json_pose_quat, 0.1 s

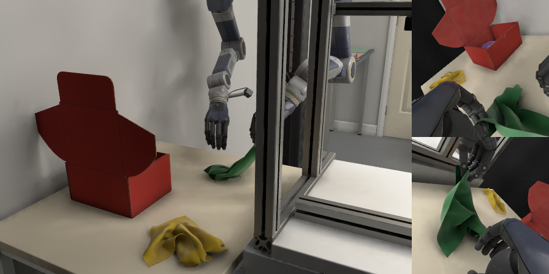R 337 -50 62, 22 11 -97, 87 43 24, 32, tips 15 23 124, 21 70 125, 4 71 125, -13 71 121, -27 73 110. L 400 108 126, 0 -23 -97, -90 43 -10, 0, tips 15 -43 122, 20 -57 125, 4 -57 124, -13 -54 122, -28 -56 109. Base. Camera 1452 559 549, -81 -49 -34, -51 86 -3
{"right": {"position": [0.337, -0.050, 0.062], "rotation": [0.064, 0.522, 0.844, 0.105], "gripper": 0.032, "thumb": [0.015, 0.023, 0.124], "index": [0.021, 0.070, 0.125], "middle": [0.004, 0.071, 0.125], "ring": [-0.013, 0.071, 0.121], "little": [-0.027, 0.073, 0.110]}, "left": {"position": [0.400, 0.108, 0.126], "rotation": [0.063, 0.525, -0.843, 0.100], "gripper": 0.000, "thumb": [0.015, -0.043, 0.122], "index": [0.020, -0.057, 0.125], "middle": [0.004, -0.057, 0.124], "ring": [-0.013, -0.054, 0.122], "little": [-0.028, -0.056, 0.109]}, "base": [0.000, 0.000, 0.000]}

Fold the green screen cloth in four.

{"right": {"position": [0.343, -0.032, 0.055], "rotation": [0.048, 0.542, 0.835, 0.082], "gripper": 0.034, "index": [0.021, 0.072, 0.125], "ring": [-0.013, 0.072, 0.121], "little": [-0.027, 0.074, 0.110]}, "left": {"position": [0.400, 0.109, 0.125], "thumb": [0.016, -0.044, 0.121], "index": [0.020, -0.055, 0.124], "middle": [0.004, -0.058, 0.124], "ring": [-0.013, -0.055, 0.122], "little": [-0.028, -0.056, 0.110]}}
